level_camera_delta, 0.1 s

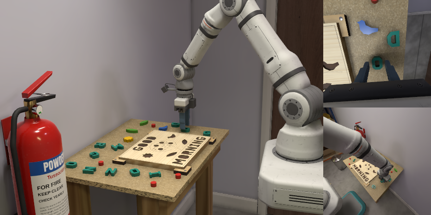R 78 550 1586, 0 100 1, 39 -1 92, 40. Base. Camera 579, -1 29 96, 100 3 0

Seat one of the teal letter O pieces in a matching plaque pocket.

R501510500 B500500500
